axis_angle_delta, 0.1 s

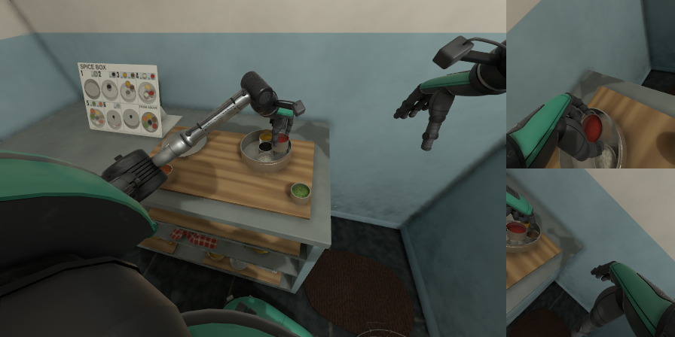R 581 -80 255, 0 0 -100, 91 42 0, 96, tips 15 -12 123, 21 106 124, 4 106 125, -13 107 122, -28 104 102. L 572 222 129, -1 0 -100, -99 15 1, 35, tips 15 -13 124, 15 -80 125, 6 -45 62, -10 -42 57, -22 -41 51. Base. Camera 114 42 506, 57 38 -73, 50 -86 -5

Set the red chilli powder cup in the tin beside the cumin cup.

right position: 0.0 0.0 0.0
left position: 0.9 0.1 -0.7; rotation: 0.06 -0.09 0.99 4.5; gripper: 1.9; thumb: 0.1 -0.9 -0.1; index: 0.1 0.9 -0.1; middle: 0.0 0.0 0.0; ring: -0.1 -0.1 -0.1; little: 0.0 -0.1 -0.1
